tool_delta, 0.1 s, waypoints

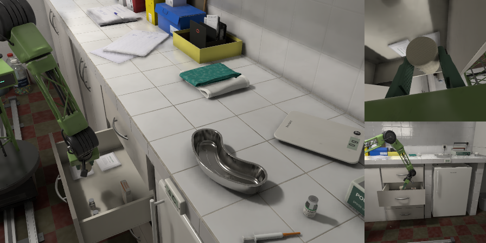R -413 898 1027, -23 86 45, -89 0 -45, 44. Base. Camera 1059, 0 55 83, 100 1 0

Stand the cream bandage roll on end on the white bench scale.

R498497465500507500492 B500500500
